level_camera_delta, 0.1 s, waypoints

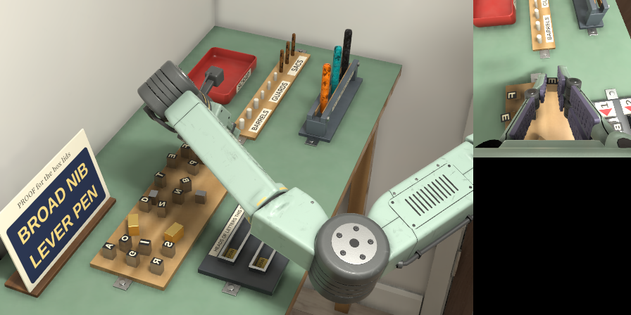R -16 810 1088, 32 76 56, 87 0 -50, 16. Base. Camera 1685, 1 62 79, 100 -1 0

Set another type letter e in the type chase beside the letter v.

R500499498511502494495
